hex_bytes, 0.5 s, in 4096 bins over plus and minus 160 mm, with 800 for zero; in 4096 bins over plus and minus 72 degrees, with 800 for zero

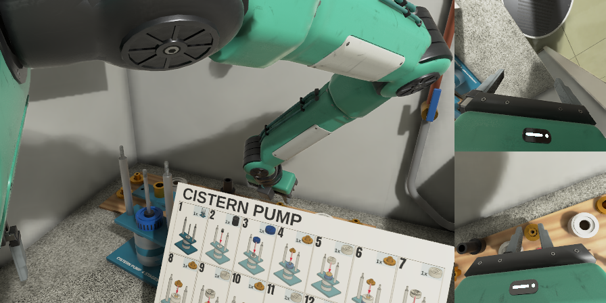R 137 558 827, 31 82 48, 84 0 -55, 34. L -386 460 440, 0 100 0, -93 0 -36, 110. Base. Camera 1402, 0 46 89, 100 0 0

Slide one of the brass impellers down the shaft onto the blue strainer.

789820893800800800B1D800800800800800800000800800800
